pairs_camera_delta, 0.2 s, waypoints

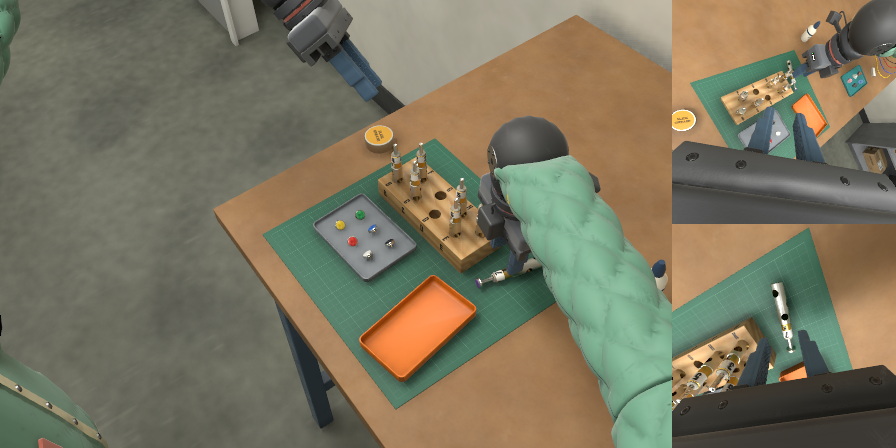R 234 39 980, 8 56 82, 35 76 -55, 36. L 43 -183 945, 65 70 30, -19 53 -83, 26. Camera 869, -11 -63 -77

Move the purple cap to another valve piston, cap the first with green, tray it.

R: position x=+0 y=+9 z=+10 rotation rx=+0.0 ry=+0.2 rz=+0.3 grip=-7 | L: position x=+0 y=+0 z=+0
